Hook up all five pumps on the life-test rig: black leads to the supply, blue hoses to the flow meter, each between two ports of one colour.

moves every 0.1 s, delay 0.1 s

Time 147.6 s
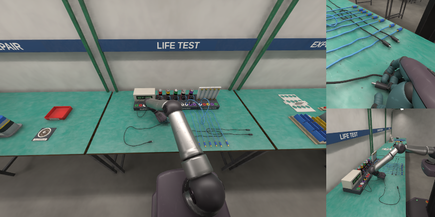C548 R510697393543588522547499412011t518529607i517566608m506544574r490540566l478539559e512606343

R487475492
R483476489
R482480488
R487488491
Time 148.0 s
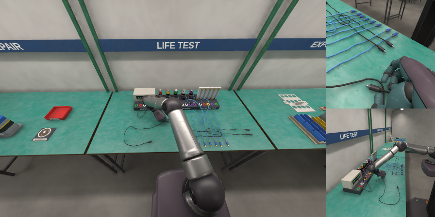C548 R506689391543588522547500412011t518529607i517566608m506544574r490540566l478539559e511600342

hold
R499498498
hold
hold
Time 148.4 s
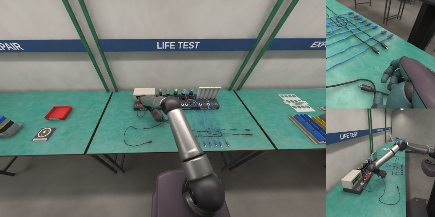C548 R502686389543588522547500412011t518529607i517566608m506544574r490540566l478539559e510598341

R512506503500496500500e508502503
R523514506500492500500
R524524505500492500500
R516529503
R507527501
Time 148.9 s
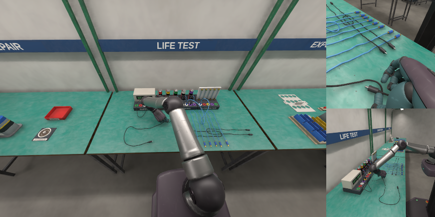C548 R507691391541588525552499415011t518529607i517566608m506544574r490540566l478539559e513599342

R503522500
R502512499
hold
Rt500504500i501496501
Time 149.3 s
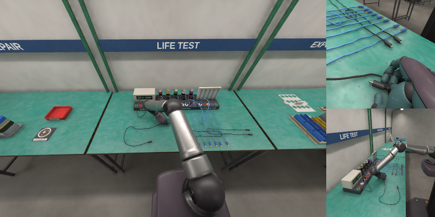C548 R509698392541587526554499416011t518529606i518566607m506544574r490540566l478539559e512604343

hold
R501503499
Rt499503500i500495500
Rt499503500i500495500
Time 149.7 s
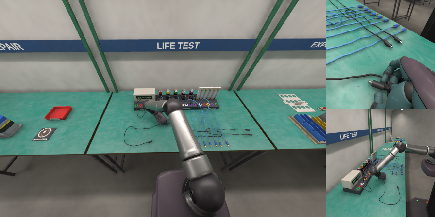C548 R509698392541588525554499416008t518531606i518564608m506544574r490540566l478539559e512604343

hold
Rt499501499i500497499
Rt500506497i501492496m500500498r500500498l501500499
Rt501511494i502487493m500500497r500500497l501500497
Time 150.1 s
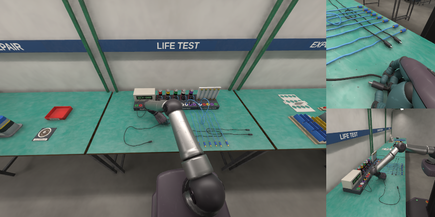C548 R509698392541588525554499416006t518533606i518563608m506544574r490540566l478539559e512604343

Rt501511494i502486493m500500497
Rt501509496i502489495m500500497r500500497
Rm500500497r500500497l500500498
Ri502489496m500500497l500500498
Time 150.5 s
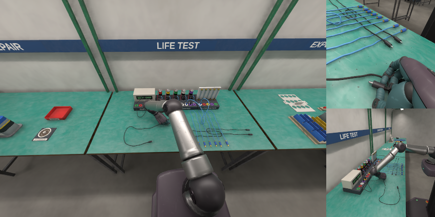C548 R509699391541588525554499416000t518537604i518560605m506544570r491540563l479540556e512604343

Rt501509495i502488495m500500497r499500497l500501498
Rm500500497l500501498
Ri503487495m500500497r500501497l500501498
R500501500
